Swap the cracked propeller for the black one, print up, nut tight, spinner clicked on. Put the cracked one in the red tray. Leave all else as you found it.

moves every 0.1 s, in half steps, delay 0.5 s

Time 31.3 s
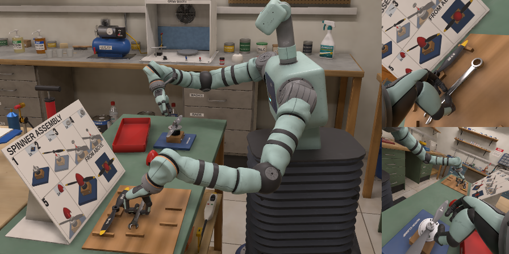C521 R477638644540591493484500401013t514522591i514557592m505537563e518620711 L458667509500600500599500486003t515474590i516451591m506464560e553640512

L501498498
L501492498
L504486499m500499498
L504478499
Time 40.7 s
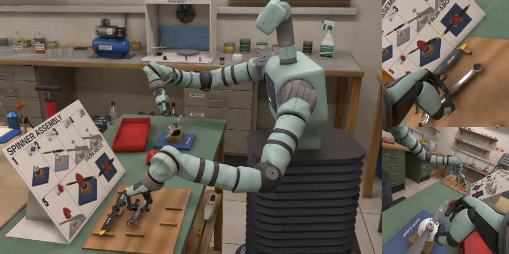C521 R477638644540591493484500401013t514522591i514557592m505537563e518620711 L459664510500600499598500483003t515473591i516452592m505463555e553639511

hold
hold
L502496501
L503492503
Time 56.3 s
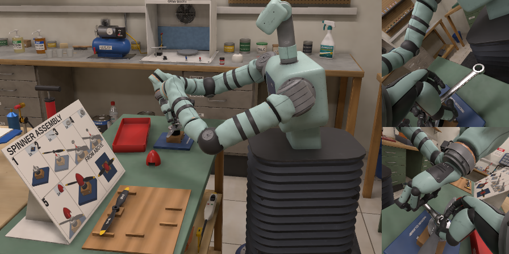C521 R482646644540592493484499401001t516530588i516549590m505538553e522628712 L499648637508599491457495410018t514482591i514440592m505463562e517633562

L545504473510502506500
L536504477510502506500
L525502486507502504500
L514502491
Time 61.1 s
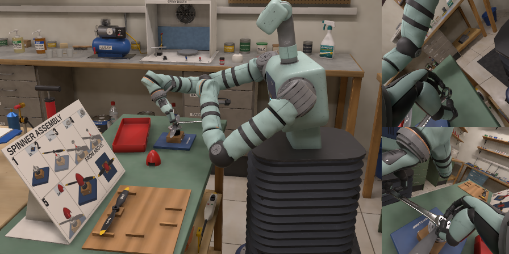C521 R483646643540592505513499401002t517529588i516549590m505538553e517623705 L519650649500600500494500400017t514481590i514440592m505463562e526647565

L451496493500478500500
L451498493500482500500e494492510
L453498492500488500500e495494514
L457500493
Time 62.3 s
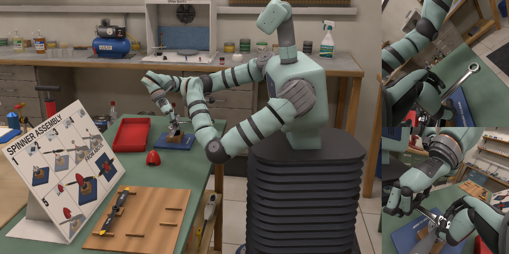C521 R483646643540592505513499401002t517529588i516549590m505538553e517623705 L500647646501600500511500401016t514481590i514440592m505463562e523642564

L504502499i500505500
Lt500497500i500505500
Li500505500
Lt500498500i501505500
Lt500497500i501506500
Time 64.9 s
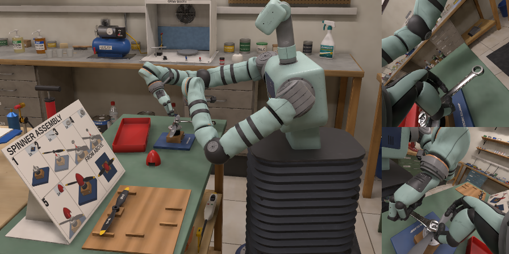C521 R481636643540591505513500401011t515523590i515556591m505537560e514616704 L502646647500600500511500401004t514474591i515453592m505463554e523642565

L509486494
hold
hold
hold
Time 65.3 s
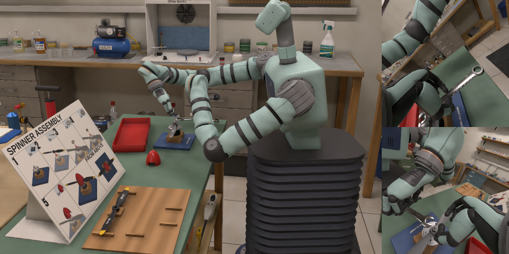C521 R480636643540591505513500401012t515522591i515557591m505537562e514616704 L506643647500600500511500401004t514474591i515453592m505463553e521640564

hold
hold
L506500499
hold
hold
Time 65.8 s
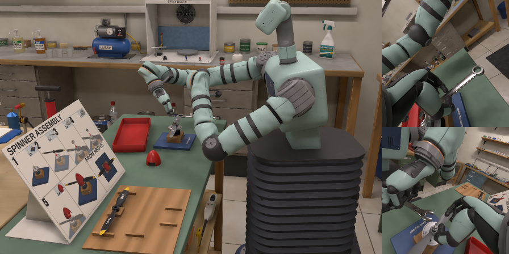C521 R480636643540591505513500401012t515522591i515557591m505536562e514616704 L506641647500600500511500401004t514474591i515453592m505463553e521639564

hold
L499500488500496500500
L494500473500492500500
L487500452500488500500
L481500435500482500500
L476500425500480500500e511506452
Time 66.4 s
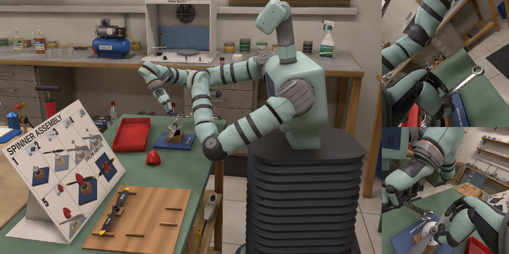C521 R480636643540591505513500401012t515522591i515557591m505536562e514616704 L507641647500600500511500401004t514474591i515453592m505463553e521639564

L473502420500478500500e515508451
L473502420500478500500e517502449
L473502420498478500500e517498451
L473502420498478500500e518498455
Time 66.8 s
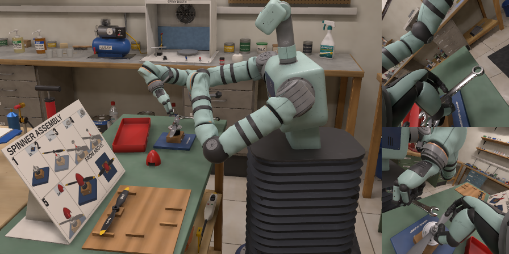C521 R480636643540591505513500401012t515522591i515557591m505536562e514616704 L504641639500600500519500402004t514474591i515453592m505463553e522639555

L473502420500478500500e521498456
L473504420500476500500e521498458
L475506420498476500500e522498462
L475506420498478500500e523498466
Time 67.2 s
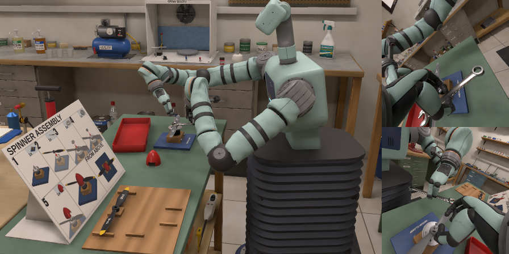C521 R480636643540591505513500401012t515522591i515557591m505536562e514616704 L498641622500600501535501406004t514474591i515453592m505463553e527640541

L473504420500478500500e522498470
R503502497500504502500 L473506418500478500500t502490495m500499499e521498475
R504502499503512503500 L473506418498478500500e519498477
R504500501505520503500 L473506420498476500500e518498479
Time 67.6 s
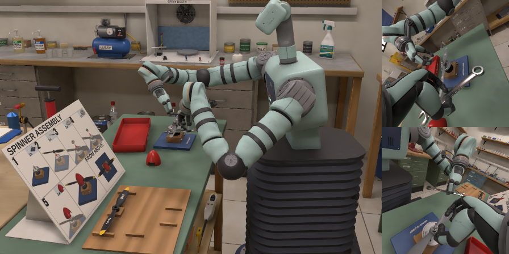C521 R480636643540591505513500401012t515522591i515557591m505536562e514616704 L491642605500600501551501414004t514474591i515453592m505463553e534641529

R504500501505528505500 L474506422500476500500e517498484
R504500501506532507500 L475508420500478500500e515498486
R504500501506534507500 L475510420498478500500e512498489
R506500501506536507500 L473510420498478500500e508498492
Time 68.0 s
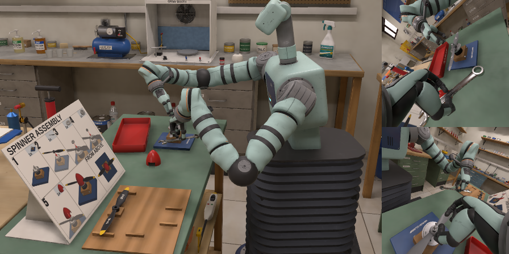C521 R480636643540592505511500401012t515522591i515557591m505536562e515616705 L485642587500600501565500424004t514474591i515453592m505462553e541640521

R504500501508536506500 L473508420498476500500e505498495
R504502501507536504500 L473508420498476500500
R506502501506536507500e513510522 L473510420500478500500
R506500501506534507500 L473510420500478502500
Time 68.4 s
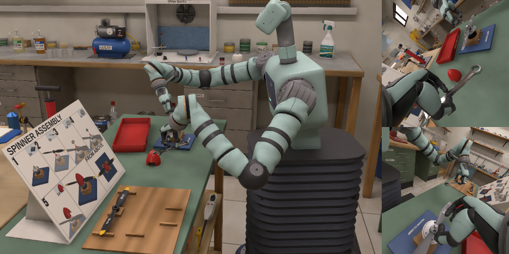C521 R481636644536593500489505401012t515522591i515557591m505536562e518619712 L479644569500600501577500437004t515474591i515453592m505462553e547640516

R504500499506534507500 L475512420499476502500
R504500499508536506500 L475514420498478500500e491498504
R506502501508534506500 L473514420498478500500e485498508
R504502501506534507500 L471514420498476500500e483496508
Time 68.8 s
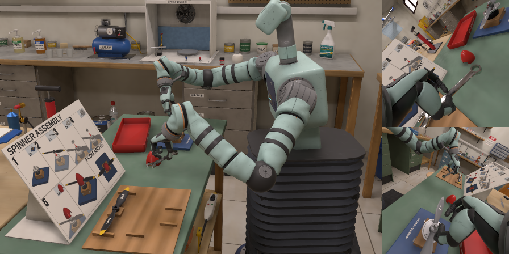C521 R481636644531595496461509408012t515522591i515557591m505536562e521620718 L472645551501600500587500451004t515474591i515453592m505462553e550640513

R504502501506536507500 L474514422498476500500
R506504499508536506500 L476516425499478502500
R506506499508534506500 L478520431499480502500
R506506499508534506500 L482526449498486500500
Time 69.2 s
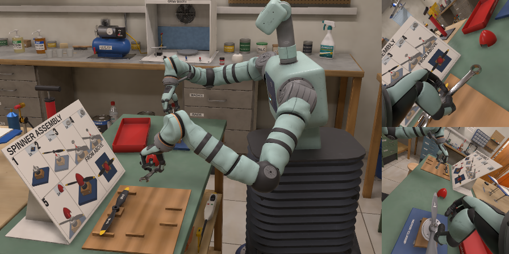C521 R481636645525597493437510423012t515522591i515557591m505536562e523618722 L466648534500600501594500467004t515474591i515453592m505462553e551639512

R506506499508534506500 L489530470498492500500
R506504499506536507500e495496495 L497526486
R506504499505536505500 L501520496500498502500
R506506499507536504500
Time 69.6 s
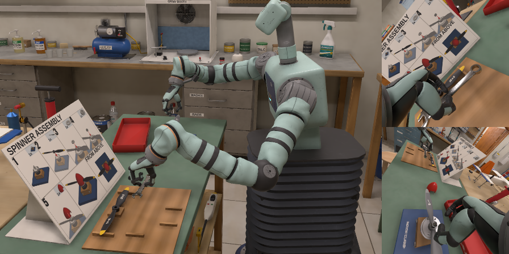C521 R481637645517598492418510443012t515522591i515557591m505536562e523615724 L460651517500600501599500484004t515474591i515453592m505462553e550638512

R504506499508534506500
R504506499508534506500 L502502500498500500500
R506506499508536506500
R506506499508534506500
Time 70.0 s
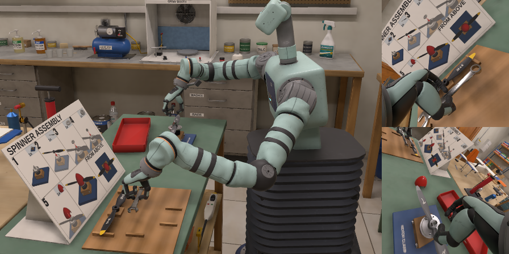C521 R482638645511599493405508468012t515522591i515557591m505536562e522612723 L458656511500600500599500489004t515474591i515453592m505462553e550639513

R505504497506530507500
R505502497505524505500
R504502499502514501500
R504502499502506500500
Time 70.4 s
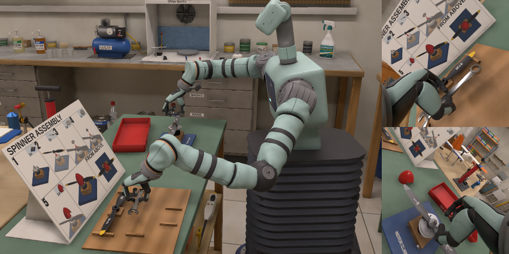C521 R482640646504600496400504495012t515522591i515557591m505536562e518607719 L458657511500600500599500489004t515474591i515453592m505462553e550639513

R503500497 L504500499502500500500
hold
L501502498
hold
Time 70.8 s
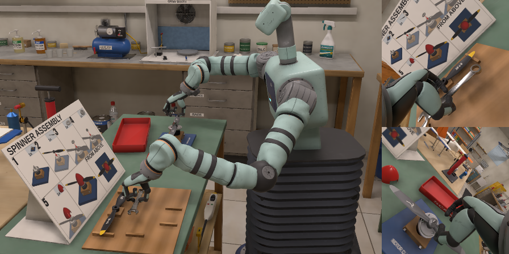C521 R482640646500600500401500516012t515522591i515557591m505536562e516603715 L457657511500600499599500489004t515474591i515453592m505462553e550639513

hold
R503502497500504500500 L504506499500502500500
R503502497500510500500 L504514499500506500500
R503502495500520500500 L503524497500510500500
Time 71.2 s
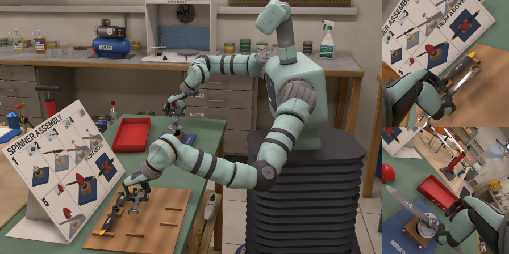C521 R482640646500600500402500517012t515522591i515557591m505536562e516602715 L458657511500600500599500489004t515474591i515453592m505462553e550639513

R503502495500528502500e494490483 L503530497500512500500
R505504495500530502500 L504530499500510502500
R505504495500532500500 L504526499500506502500
R503504495500534500500 L504520499
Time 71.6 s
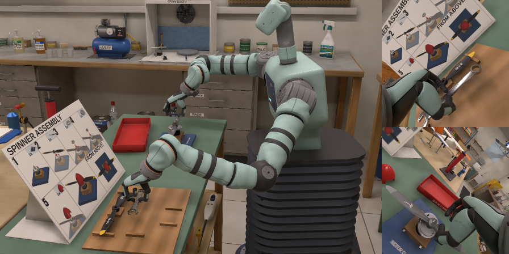C521 R482641646500600500402500520012t515522591i515557591m505536562e515601714 L458658511500600500599500488004t515474591i515453592m505462553e550639513

R503504495500532500500e493466477 L502516500
R504504493500532498500e495446470 L502510500t500490495i502508496
R506504492501532498500e504404454 L501506498
R505504495502532500500e516376435
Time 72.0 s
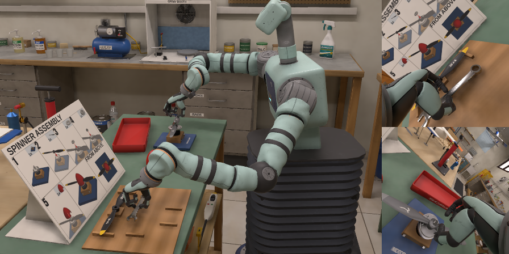C521 R482641646500600500408499540012t515522591i515557591m505536562e513596708 L458664511500600500598500481004t515474591i515453592m505462553e551641514

R503502495500534500500e526386428
R501500496500534500500e528414426
R499500496500534500500e528436428
R501502498500532500500e526456434
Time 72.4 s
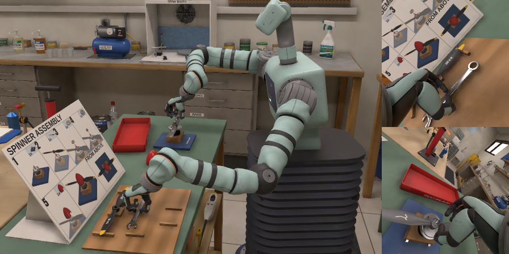C521 R483643645501600500421500562012t515522591i515557591m505536562e513580699 L458666511500600500598500480004t516474591i516453592m505462553e551642514

R501504496500530500500e519476448
R501506496500524500500e509494461
R501510496500514500500e504502472
R501512498500506500500e500506482
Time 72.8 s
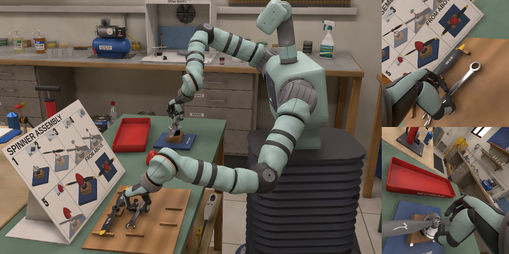C521 R483643645500600500440500580012t515522591i515557591m505536562e519558681 L458666511499600500598501480004t516474591i517453593m505462553e551642515

R503512497e496508493
R503510497
hold
R501504498
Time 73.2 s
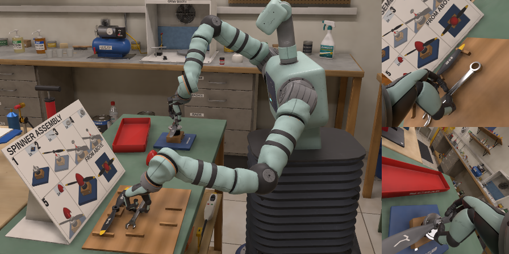C521 R482644644500600500458500591012t515522591i515557591m505536562e523553670 L458666511499600500598501480004t516474591i517453592m505462553e551642515

hold
hold
hold
hold
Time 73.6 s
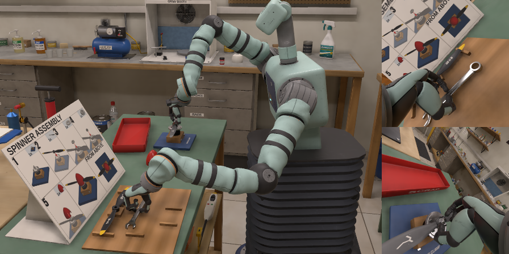C521 R483647644500600500459500591012t515522591i515557591m505536562e523554668 L458666511499600500598501480004t516474591i517453592m505462553e551642515

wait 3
Lt500495498i500504498
R501500498 Lt500499500i500501500
Lt500501500i500499500
Lt500502500i500498500
Lt500503500i500497500
Lt500504500i500496500
Lt499508500i499489500m500501504
Lt499504500i498491500m500502506
Lt499501500m500502506
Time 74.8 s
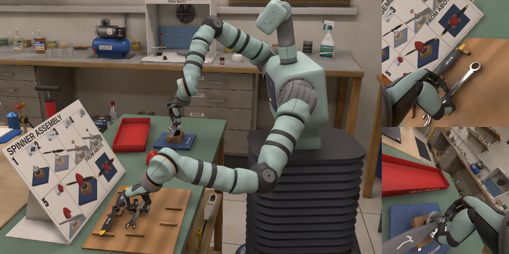C521 R483647644500600500459500591012t515522591i515557591m505536562e523554668 L458666511499600500598501480004t516475591i517453592m505462553e551642515

R501502498 Lt499498500i498499499m500500505
Lm500499504
hold
L504500499
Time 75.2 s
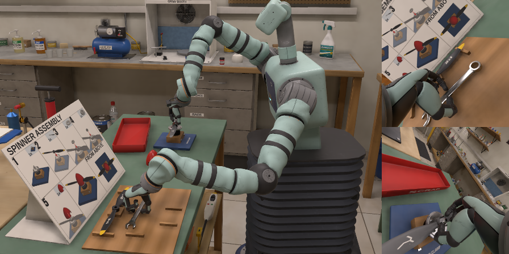C521 R482647644500600500459500591012t515522591i515557591m505536562e523554669 L458667511500600500598500480014t515481591i517445592m505463555e551642515

L504498499m500500501
L501492498
L501482498
L504472499
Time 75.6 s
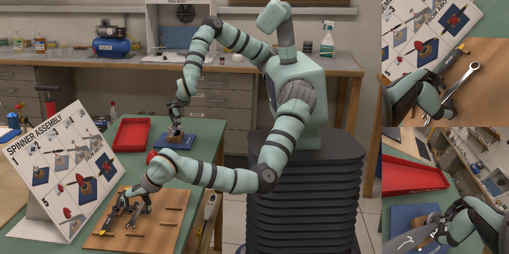C521 R482647644500600500459500591012t515522591i515557591m505536562e523554668 L458667511500600500598500480014t514480591i515442592m505463561e551642515

L504464499
L501466498
L501476498
L502488500
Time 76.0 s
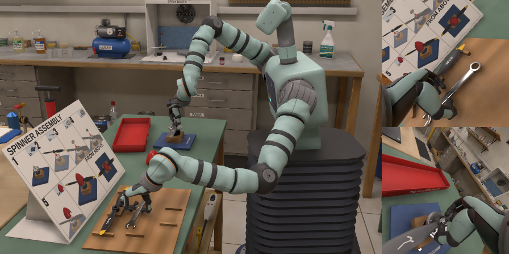C521 R482647644500600500459500591012t515522591i515557591m505536562e523554668 L458665511500600500598500480014t514480591i514442591m505463562e551641514

Le484500510
hold
hold
L503502497
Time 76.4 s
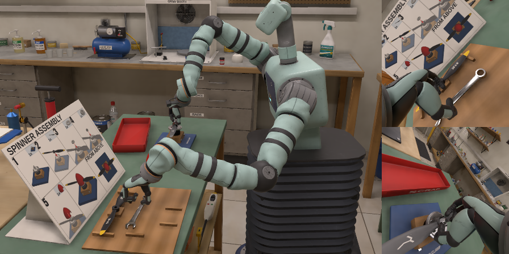C521 R482647644500600500459500591012t515522591i515557591m505536562e523554668 L458657511499600500598501480014t514480591i514442591m505463562e550638512

hold
Rt500505500i500495500
R502500500500498500500
R502500500500496500500i500495500
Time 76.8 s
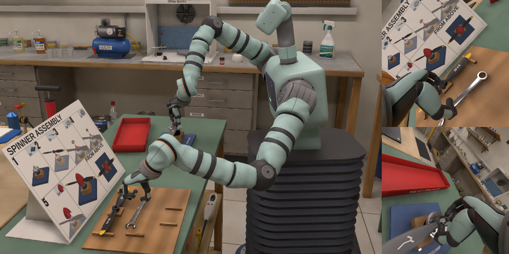C521 R482647644500600500459500591012t515522591i515557591m505536562e523554668 L458656511500600500598500480014t514480591i514442591m505463562e549638513

R503500497500492500500i501495500
R503500497502488500500t500497500i501495500
R502502500502482500500i501495500
R502502500500462500500t500500499i500499499
R501502498500430500500t500505498i500497497m500500498
R501502498500410500500t501508497i501494496m500500497
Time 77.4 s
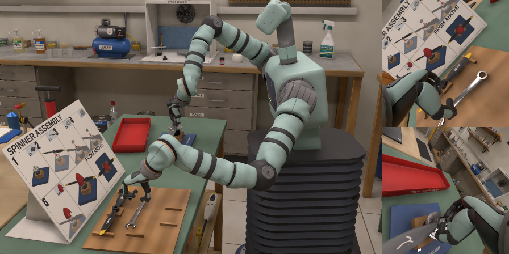C521 R482647644500600500457500590005t515526591i515552592m505536562e523553669 L458656511500600500598500480014t514480591i514442591m505463562e549638513

R501500498498404500500i501494497
R501502498498402500500t500507497i501493497m500500497
R501502498500402500500t500508497i501491496m500500497
R501502498500402500500i502491496
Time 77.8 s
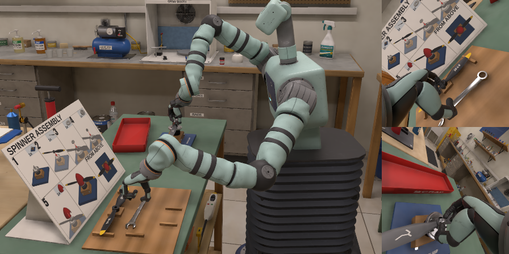C521 R482647645500600501436500577005t515525590i516549592m505536562e523552676 L458656511500600500598500480014t514480591i514442591m505463562e549638513

R501502498498402500500m500500497e511538600
R502504500498404500500
R504504499500410498500
R508508498500418498500m500500498e510470483
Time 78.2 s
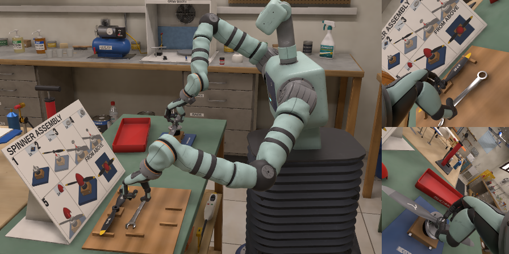C521 R482647644500600500401500513004t515526590i515549591m505537559e522556698 L458656511500600500598500480014t514480591i514442591m505463562e549638513

R505506497498438500500e503478479
R500502498499454502500
R500502498499460502500t502507497i501490494m500501499
R500504500500460500500
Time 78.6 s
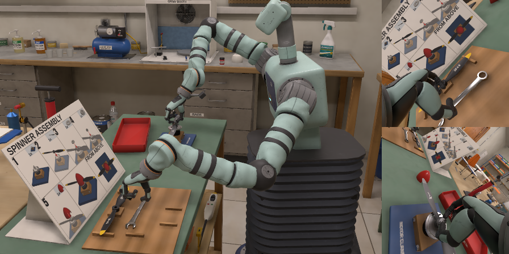C521 R482646644500600501418501443004t514527590i516549592m505537555e525559713 L458656511500600500598500480014t514480591i514442591m505463562e549638513

R500504498500446500500
R501504498500422500500
R502504500500408498500
R501502498498402499500
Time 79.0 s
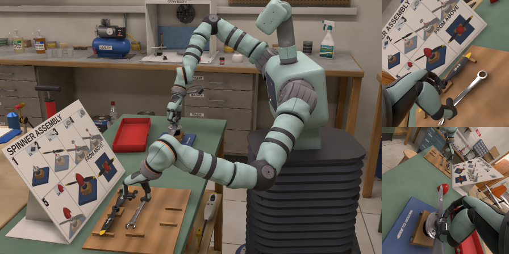C521 R482646643500600500451500413004t514526590i517549592m505537554e524563716 L458656511499600500598501480014t514480591i514442591m505463562e549638513

R503502497498402499500e464590451
R503504497500402498500e466588434
R501504498501408498500e469562421
R501504498502418500500
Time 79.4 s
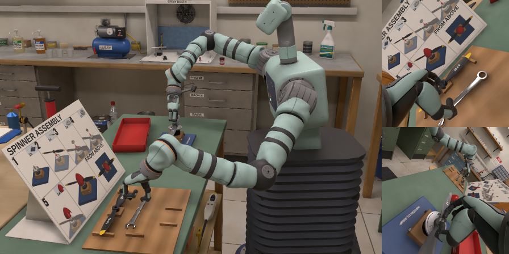C521 R482646643499600501499501400004t515526590i517549592m505538553e520583721 L458656511500600500598501480014t514480591i514442591m505463562e549638513

R503504497500426500500e483546428
R501504498500452500500e492556448
R501506498502482500500
hold
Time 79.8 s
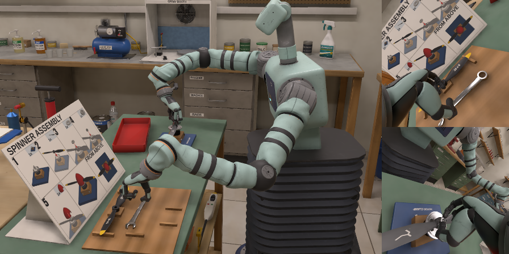C521 R482646643500600500567500426004t515527590i517549592m505538553e513598709 L458656511500600500598500480014t514480591i514442591m505463562e549638513

hold
R500504498500502500500t502506498i500491496
R500504498500504500500t501503499i500496498
R500504498502510500500t500499500i500501500
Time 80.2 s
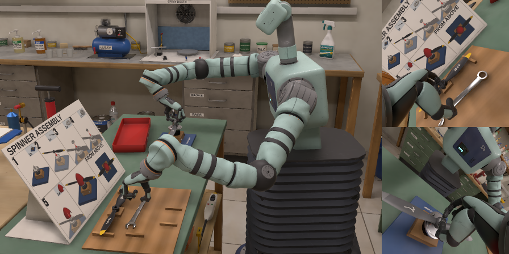C521 R482646643500600499592500462004t515527590i517549592m505538553e511605699 L458656511500600500598500480014t514480591i514442591m505463562e549638513

R500504498502522500500
R501504498500556500500t500497500i500502500
R502504500500588500500t500496500i500502500
R502502501500602498500t499495500i500505500
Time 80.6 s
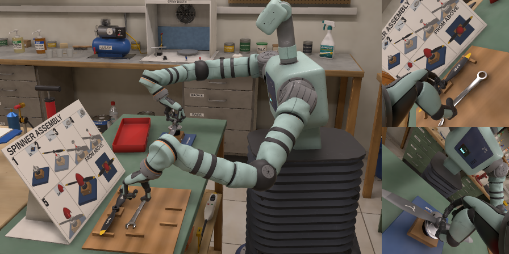C521 R482646643500600499592500462004t515527590i518549592m505538553e511605699 L458656511499600500598501480014t514480591i514442591m505463562e549638513

R502500500498604499500t499497500i498505500m500499504
R501500498498606500500i498504500m500500505
R501500498498606500500t500500501i498502500m500500505
R502500500498604500500i498501500m500500505
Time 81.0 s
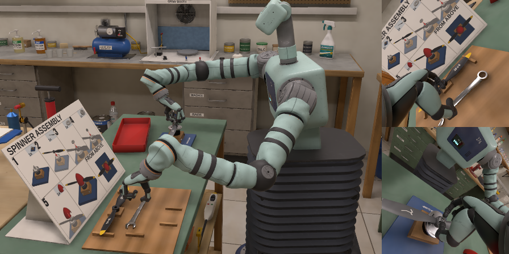C521 R482647643499600500576501435007t515525590i518551592m505538553e514608709 L458657511500600500598500480014t514480591i514442591m505463562e549638513

R504500501498604500500m500499504e520478534
R504500499498604500500
R505500497498604500500m500500502
R505502497500606500500
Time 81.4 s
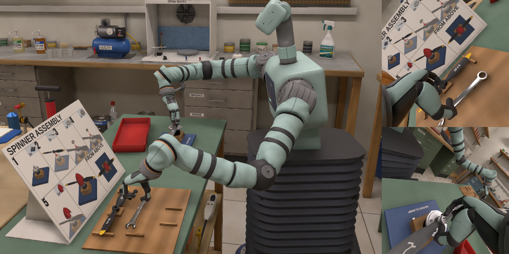C521 R481647644500600501506501400012t514522590i516556592m505537557e522608725 L458656511500600500598500480014t514480591i514442591m505463562e549638513

R503502497500606500500
R503500497500606500500
R504500499500606502500
R504500499502604501500
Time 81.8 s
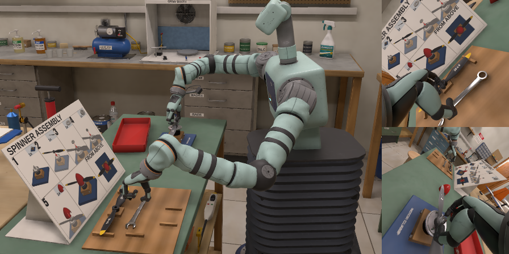C521 R481647644500600501433501426012t514522591i514557592m505536561e524603729 L458656511500600500598500480014t514480591i514442591m505463562e549638513

R503500497504596499500
R503498497504562501500
hold
hold
